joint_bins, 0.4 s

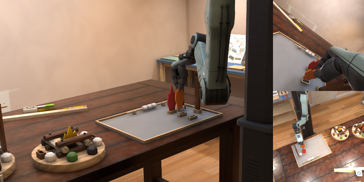R joints 45 8 113 19 -85 -27, 506 -303 1073, 6 -3 -100, 97 -23 7, 0, tips 19 45 148, 22 66 150, 8 53 80, -13 49 71. Torso joints 831. Base. Camera -618 1059 1504, 70 -67 -25, -70 -71 -5

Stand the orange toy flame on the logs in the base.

91 112 162 105 119 163 0 128 128 128 128 128 128 128 129 125 128 129 126 128 128 128 128
